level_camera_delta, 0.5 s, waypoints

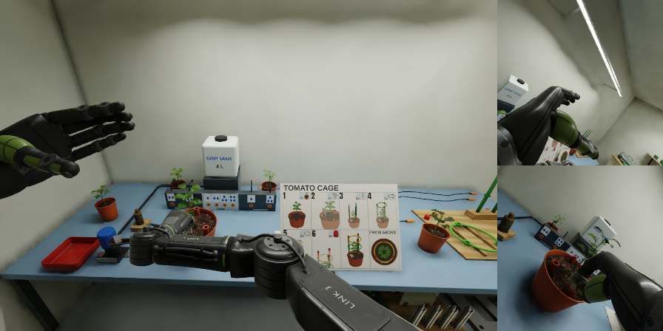R -220 485 513, 9 89 44, 4 -45 89, 0, tips 16 50 119, 21 64 125, 5 64 126, -10 40 66, -21 39 60. L -188 73 242, 100 -7 -2, 1 34 -94, 96, tips 15 12 123, 21 -106 124, 4 -106 125, -13 -107 122, -28 -104 102. Base. Head -18 25. Camera 1452, 0 43 90, 100 0 0

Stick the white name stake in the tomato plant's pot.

R500502500t499502499i500497499m500499499r499500500l501500500 L500500500500500500500 B500500500
